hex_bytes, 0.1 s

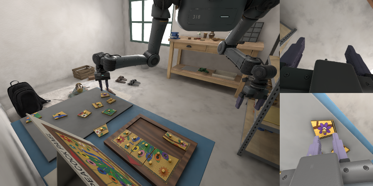R -245 424 811, 1 100 0, 97 -1 26, 29. L 619 444 622, 0 100 0, -99 0 14, 94. Base. Camera 496, 0 49 87, 100 0 0

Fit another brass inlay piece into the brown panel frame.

80A7FB8027FD7F3812B1D800800800800800800000800800800
